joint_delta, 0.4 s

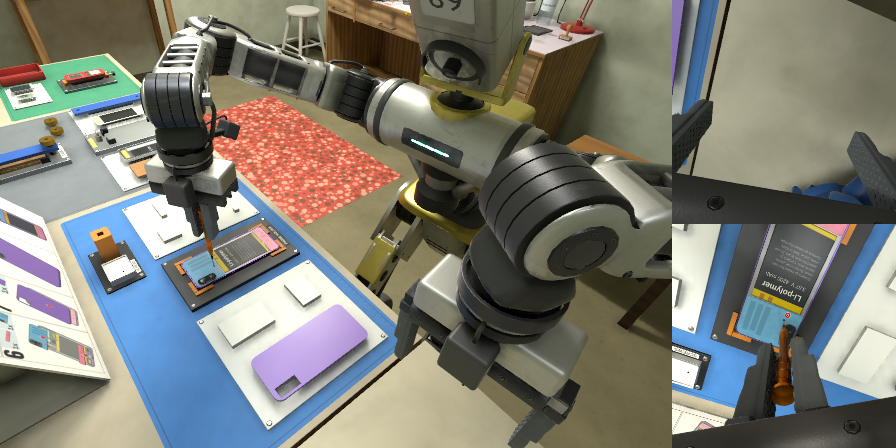R joints 115 38 -100 93 -70 95 -155, 460 -169 106, 0 0 -100, -48 88 0, 13. L joints 133 44 -114 88 -60 99 -141, 450 250 177, 0 0 -100, 0 100 0, 110. Torso joints 232. Base. Camera 661 275 523, -56 -49 -66, -68 73 4

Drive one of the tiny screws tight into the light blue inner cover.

R495500501511497494503487 B500500500
